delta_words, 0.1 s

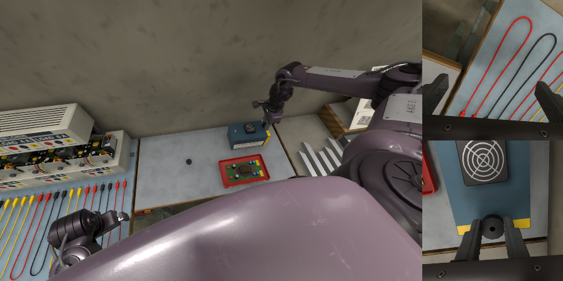R 274 616 480, 0 100 0, -12 0 99, 27. L -356 614 24, -18 98 3, -83 -13 -55, 110. Base. Camera 746, 0 85 53, 100 0 0

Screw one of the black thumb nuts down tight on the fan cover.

R left 1 down 4 close 10 L right 0 tipaway 0 B500500500
